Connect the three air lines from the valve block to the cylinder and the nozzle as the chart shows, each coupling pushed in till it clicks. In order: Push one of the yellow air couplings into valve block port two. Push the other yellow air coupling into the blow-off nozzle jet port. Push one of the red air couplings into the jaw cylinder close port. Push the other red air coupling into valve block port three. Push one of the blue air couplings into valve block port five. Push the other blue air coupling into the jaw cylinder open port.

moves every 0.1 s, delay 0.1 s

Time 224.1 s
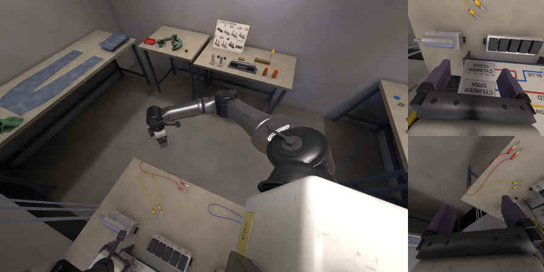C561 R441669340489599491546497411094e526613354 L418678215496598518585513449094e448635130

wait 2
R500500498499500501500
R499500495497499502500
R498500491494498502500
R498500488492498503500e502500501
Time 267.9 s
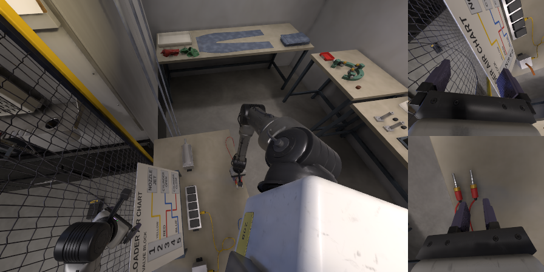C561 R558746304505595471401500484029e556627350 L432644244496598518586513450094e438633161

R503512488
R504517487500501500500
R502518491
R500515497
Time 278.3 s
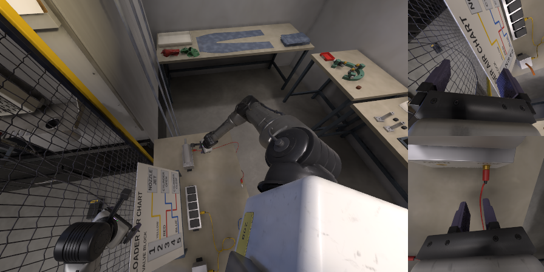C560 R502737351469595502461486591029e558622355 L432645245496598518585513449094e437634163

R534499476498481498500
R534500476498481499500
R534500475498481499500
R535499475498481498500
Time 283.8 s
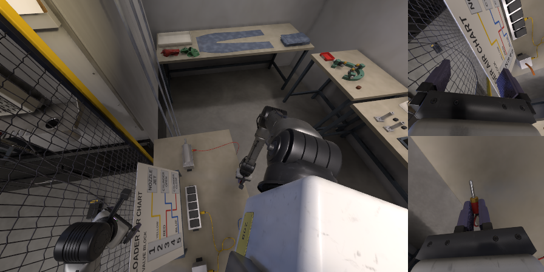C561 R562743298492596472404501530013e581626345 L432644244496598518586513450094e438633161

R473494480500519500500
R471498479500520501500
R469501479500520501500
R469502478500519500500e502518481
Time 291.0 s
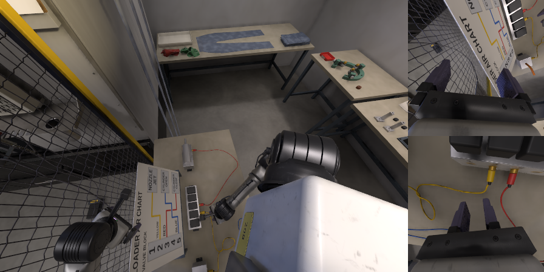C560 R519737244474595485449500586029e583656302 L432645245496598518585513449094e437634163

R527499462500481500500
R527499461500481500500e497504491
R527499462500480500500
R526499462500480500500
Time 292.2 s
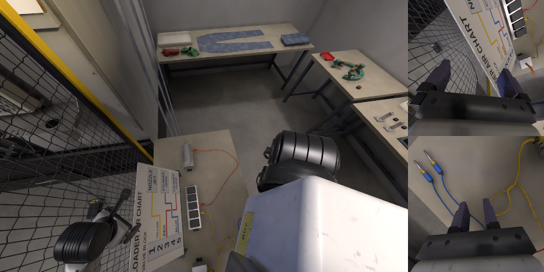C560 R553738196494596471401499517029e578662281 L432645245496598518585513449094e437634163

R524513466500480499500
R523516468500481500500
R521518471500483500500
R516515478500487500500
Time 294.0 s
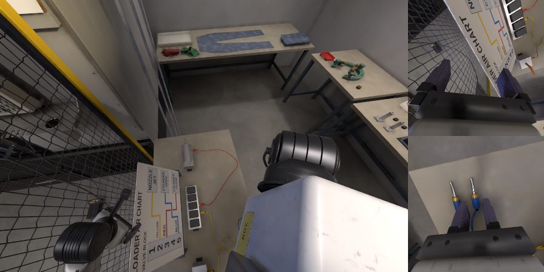C560 R566756174504596471401500485029e568660250 L432645245496598518585513449094e437634163

R500504499
hold
hold
R500500500500500500471
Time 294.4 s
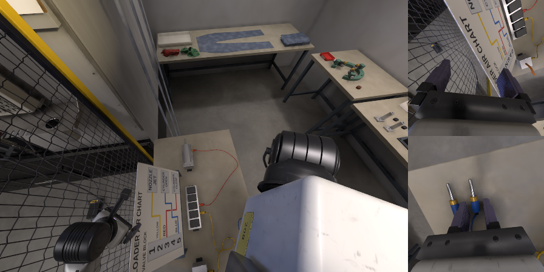C560 R566757173504596471401500485029e568660249 L432645245496598518585513449094e437634163

hold
hold
hold
hold
hold
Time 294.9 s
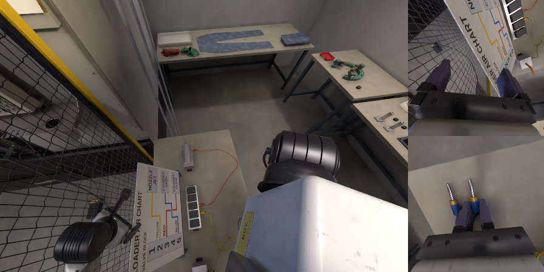C560 R566757174504596471401500485014e568660249 L432645245496598518585513449094e437634163

hold
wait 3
R498489504500504500500
R496477509500508500500e512505530
R493469518500513500500e517505541
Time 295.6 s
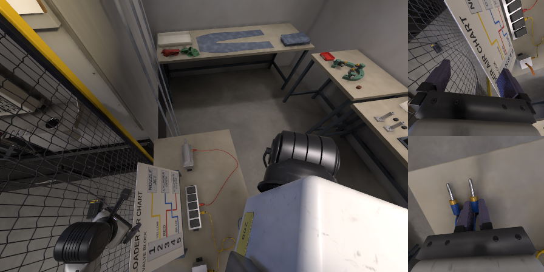C560 R566754174503596471401500489014e571661255 L432645245496598518585513449094e437634163

R488467525500517501500
R484475534500519501500
R481486542500519501500
R477495548500519501500
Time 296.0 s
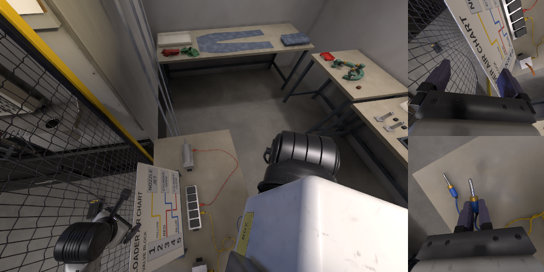C560 R560743186496596471401500513014e579662273 L432645245496598518585513449094e437634163

R476500551500519501500
R477502552501519501500
R477502552501519500500
R477501551500518500500
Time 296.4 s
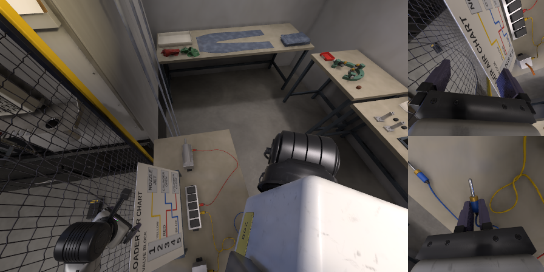C560 R550742208488596474408499540014e583659289 L432645245496598518585513449094e437634163

R476502551500518501500e504492531
R477502551501519501500e504492529
R477502551501519501500
R477502551500518500500
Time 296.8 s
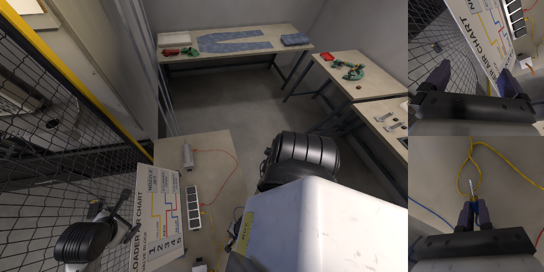C560 R541743230481596479423498563014e585656301 L432646245496598518585513449094e437635163

R477502552500518500500
R477501552501519501500
R478501551501519501500
R478501550500518500500
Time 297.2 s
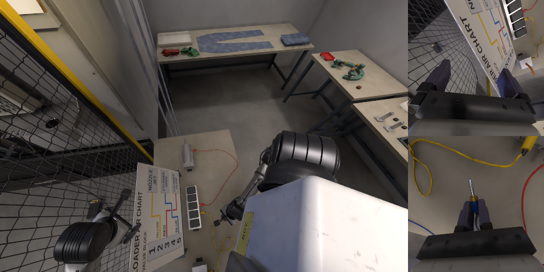C560 R531743252475596485443498582014e587652310 L432645245496598518585513449094e437634163

R476502552500518500500
R477502552501518500500
R478502550501518501500
R478502543501517501500
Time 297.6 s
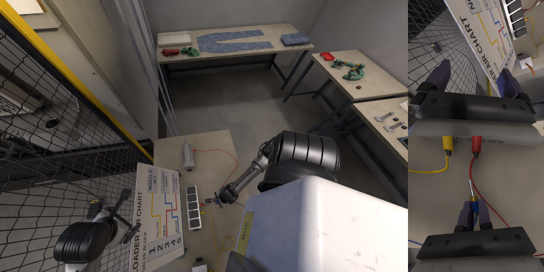C560 R521744273472596493467497594014e585650316 L432645245496598518585513449094e437634163

R478503535500515500500e490500507
R478504522500509500500e485503505
R478505512500504500500
R480506503
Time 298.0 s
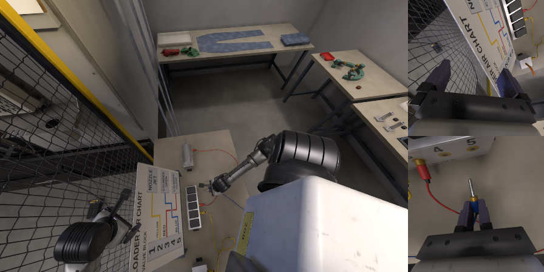C560 R512746287471596498484497599014e580651319 L432645245496598518585513449094e437634163

R483505499
R489503498
hold
hold
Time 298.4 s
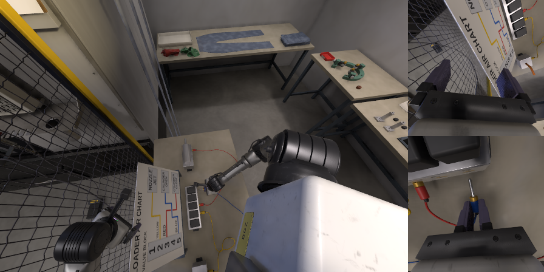C560 R506748287471596498485497599014e576653317 L432645245496598518585513449094e437634163

hold
hold
R498500500
R497501500
R495501500
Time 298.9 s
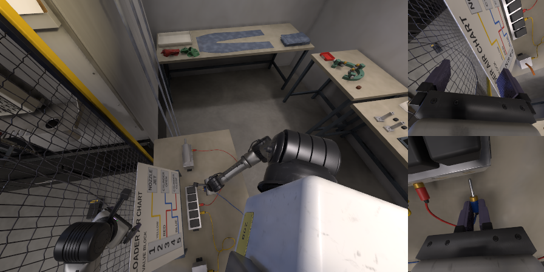C560 R505748287471596498485497599014e575653317 L432645245496598518585513449094e437634163

R495500499
R495500499501500500500
R495500500
R495500500
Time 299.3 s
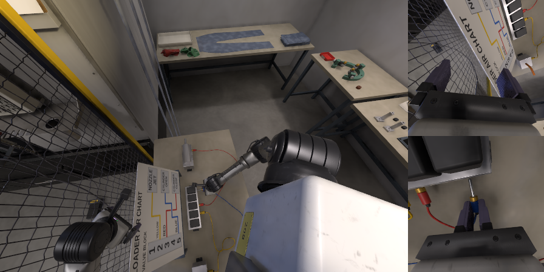C560 R503748286471596499485496599014e574654316 L432645245496598518585513449094e437634163

R494500500
R491499499
R490499498
R489499498
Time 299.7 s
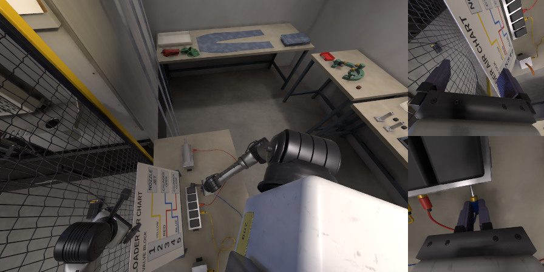C560 R501748286471596499484496599014e572654316 L432645245496598518585513449094e437634163

R486498498
R484498498
R484498498
R480497497
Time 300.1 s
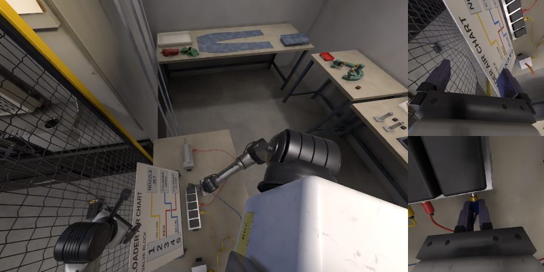C561 R498746285473596499483496599014e568654315 L432644244496598518586513450094e437633161

R477497497
R474496497
R476495497
R479495498
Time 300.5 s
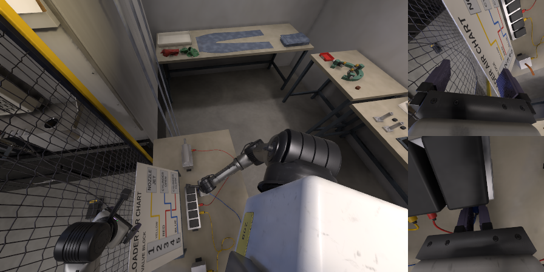C561 R495746284474597499483496599014e565654314 L432644244496598518586513450094e437633161

hold
hold
R487497499
R494498500
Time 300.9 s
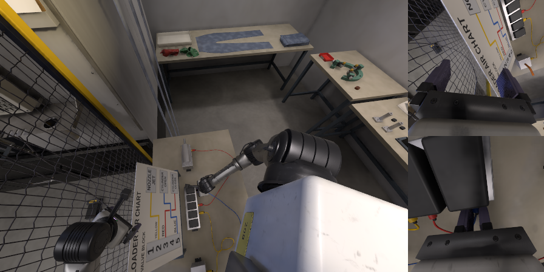C561 R495746284475597499483496599014e565654315 L432644244496598518586513450094e437633161

R499499500499500504500
R503500501
R503500501
hold
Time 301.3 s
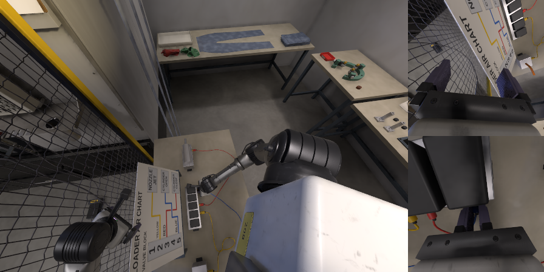C560 R496748285471596499484497599014e569655315 L432645245496598518585513449094e437634163

hold
R501500500
hold
hold
hold
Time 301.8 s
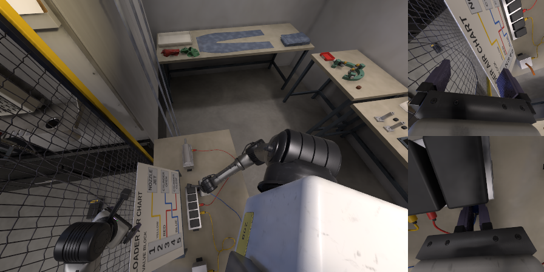C560 R496748285471596499484497599014e569656315 L432645245496598518585513449094e437634163

R501500501500500500515
hold
hold
hold
hold
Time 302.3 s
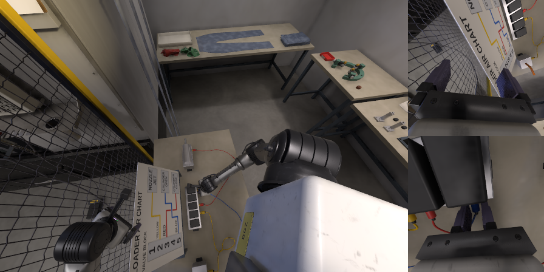C560 R496748285471596499484497599029e569655315 L432645245496598518585513449094e437634163

hold
hold
hold
R507489500500499500500
R515479499500498500500
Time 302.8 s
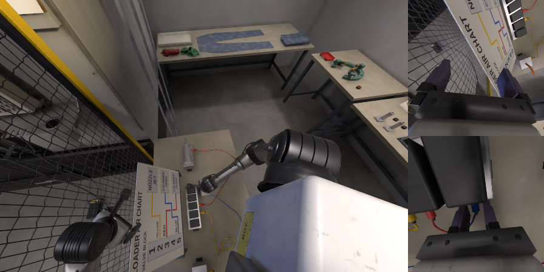C560 R497746285471596498484497599029e570655316 L432645245496598518585513449094e437634163

R524475492500494500500
R528478479500489500500
R531486465500485499500
R532495456500482499500
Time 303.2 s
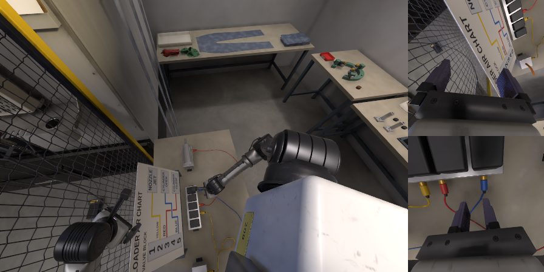C560 R508738277472596495470497595029e579651319 L432645245496598518585513449094e437634163

R531499452499481500500
R532500452499481500500
R532499453499481500500
R532499452500481499500e503505487
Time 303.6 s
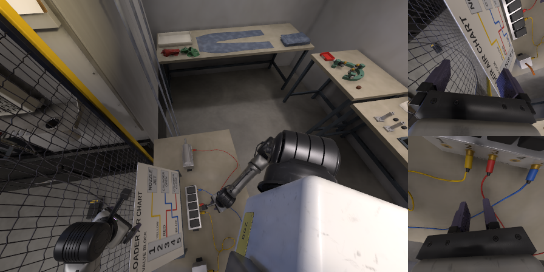C560 R522737257475596486445497583029e583652314 L432645245496598518585513449094e437634163

R531499452500481499500
R531500453499481500500
R532499453499481500500
R533499453500481499500
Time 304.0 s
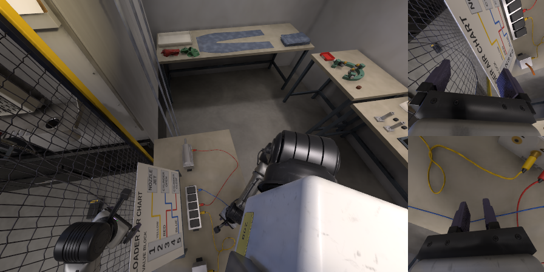C560 R535737237480596479424498564029e584654307 L432645245496598518585513449094e437634163

R532499453500481499500
R532499454499481499500
R532500454499481500500
R532500453500481500500e496508473
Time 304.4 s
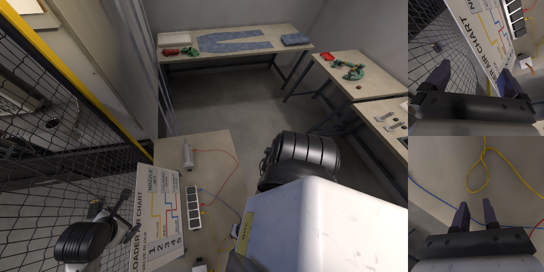C560 R549737217487596474409499540029e584657297 L432645245496598518585513449094e437634163

R532501453500482499500e494508471
R531503455499481499500
R531507456499481499500
R530512457500481499500
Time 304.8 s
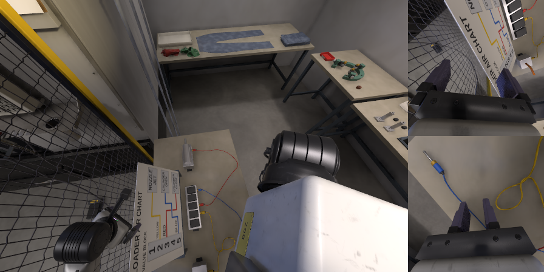C560 R563738197495596471401499514029e582661283 L432645245496598518585513449094e437634163

R528517459500482499500
R525520463500483499500
R520518473500487500500
R513513482500491500500
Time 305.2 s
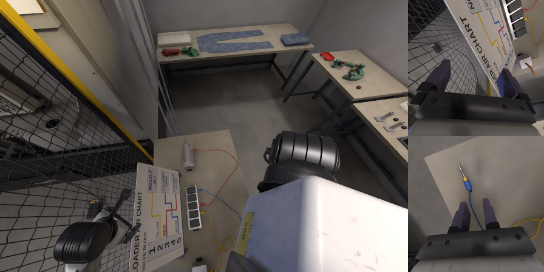C560 R573746182502596471401499490029e578661266 L432645245496598518585513449094e437634163

R507507492500495499500
hold
R500500500
hold
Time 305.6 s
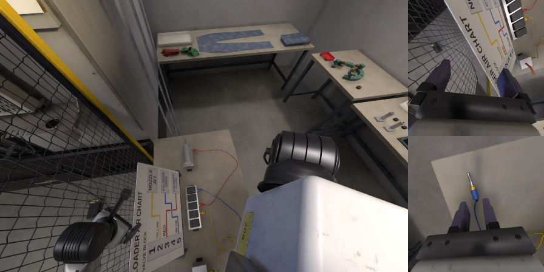C560 R575748180504596472401500485029e576661263 L432645245496598518585513449094e437634163

hold
hold
R501505498499497500500
R502510495499494500500
R501513493500493500500
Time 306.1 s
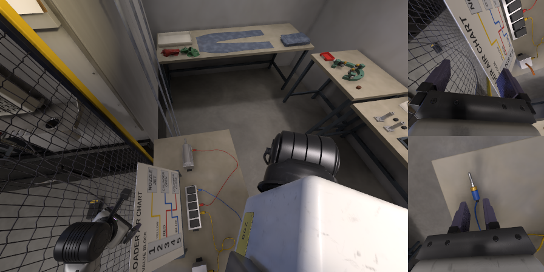C560 R575750179506596471402500481029e575661261 L432645245496598518585513449094e437634163

R501513493500493500500
R501514495500495500500
R501514497
R500510498
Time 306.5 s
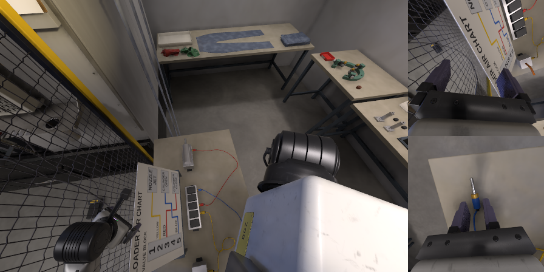C560 R576756176508596472403500474029e571661253 L432645245496598518585513449094e437634163

R500506500
R500503500
hold
hold
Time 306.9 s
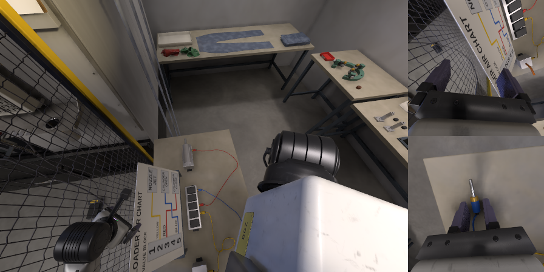C560 R576757176507596472403500474029e571660251 L432645245496598518585513449094e437634163

R501501500500500500471
hold
hold
hold
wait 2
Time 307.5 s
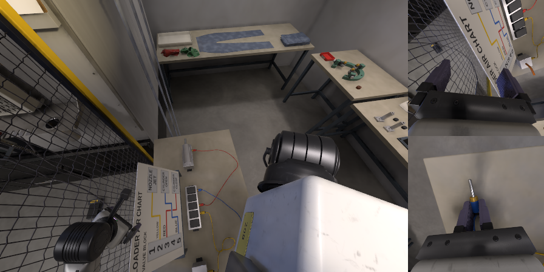C560 R576757176507596472403500474014e571660251 L432645245496598518585513449094e437634163

hold
hold
R498490504499503500500
R496478509499507500500
R492468520500511501500e515504545
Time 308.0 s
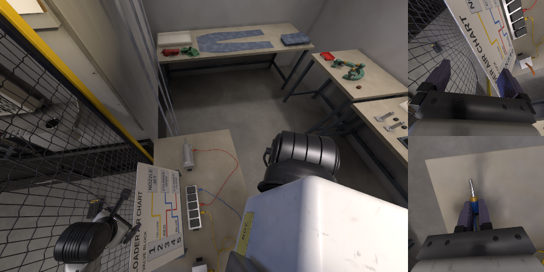C560 R575753178506595471402500479013e574661258 L432645245496598518585513449094e437634163

R487465528500515501500
R482474539500516502500
R479487547501516502500
R477496551501515501500
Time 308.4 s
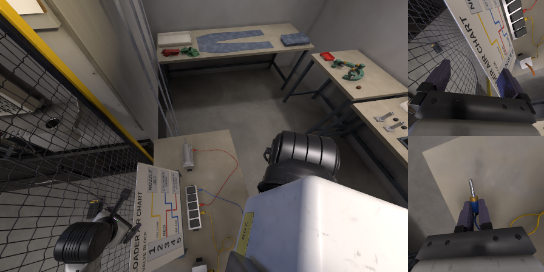C560 R569742193498596471400498500013e580661279 L432645245496598518585513449094e437634163

R476500552501515501500
R477502552501515501500
R478502552501515501500
R477501552501515502500e502490537
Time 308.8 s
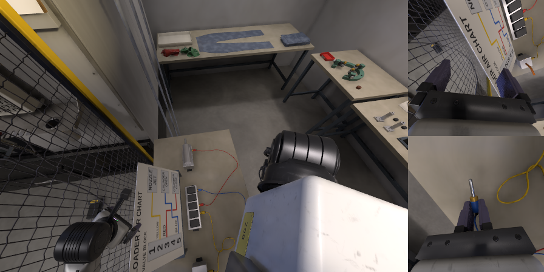C560 R559743215491596473402497522013e583658296 L432645245496598518585513449094e437634163

R477501552501515502500e501489536
R477501551501514501500e502489533
R479502551501514501500
R478502552501514501500
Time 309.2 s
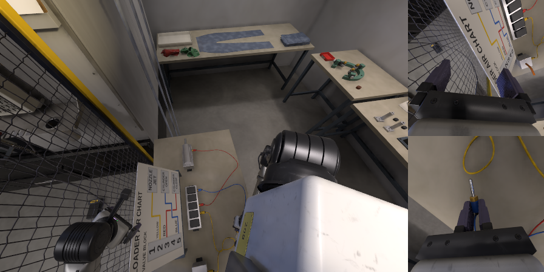C560 R549743237484596477409495542013e584653310 L432645245496598518585513449094e437634163

R478502552501514501500
R477501552501514501500
R479501552501515501500
R479501552501515501500
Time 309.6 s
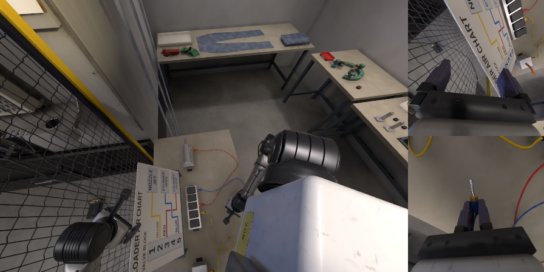C560 R540743259479596482421494560013e584648321 L432645245496598518585513449094e437634163

R478501551500514501500
R478502552501514501500
R478502553501514501500
R479501551501514501500
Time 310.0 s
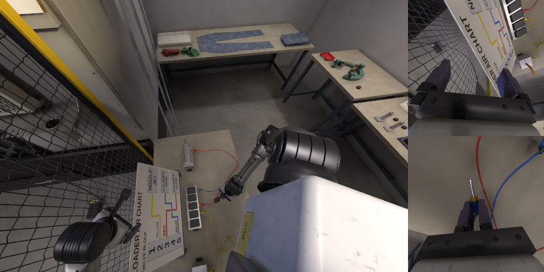C560 R531744282474596488435492576013e583643329 L432645245496598518585513449094e437634163

R478501552501514501500
R479501552501514501500e490490516
R479501552501515501500
R478501552501515501500
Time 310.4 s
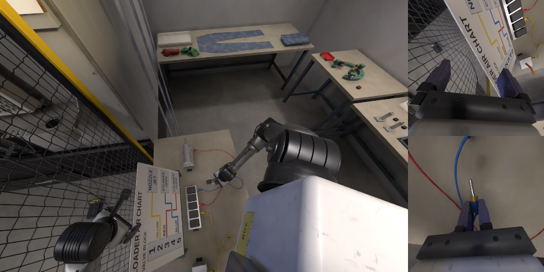C560 R522745304471596495453490588013e579639336 L432645245496598518585513449094e437634163

R478501551501514501500
R479501552501514501500
R479501552501514501500
R478501546501514501500
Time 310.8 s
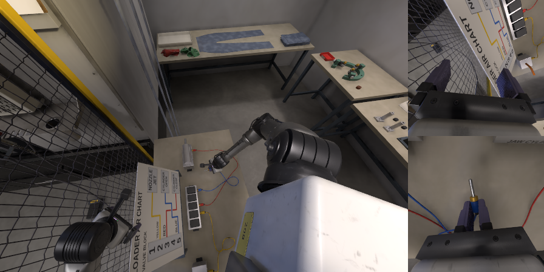C560 R513745326470595502472489595013e574637340 L432645245496598518585513449094e437634163

R478502538501512501500
R478504524501508500500
R478506513
R479506503
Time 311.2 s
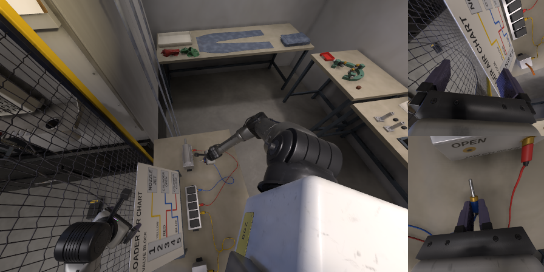C560 R503747338470595507484488598013e566638341 L432645245496598518585513449094e437634163

R482505499
R490503499
hold
R500500500
